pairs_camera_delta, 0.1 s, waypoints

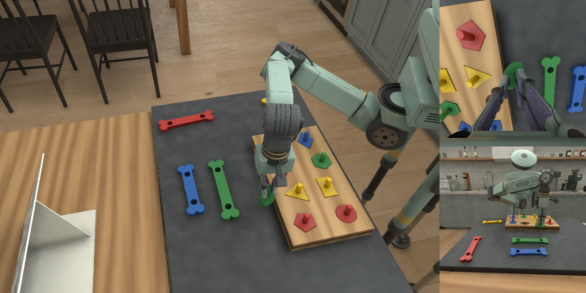R 129 108 874, 1 66 75, -100 7 -5, 14. Base. Camera 822, -1 -66 -75

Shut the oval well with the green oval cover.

position x=+13 y=-21 z=+19 rotation rx=+0.5 ry=-5.7 rz=-7.0 grip=-6 | base forward=+0 left=+0 turn_left=+0.0
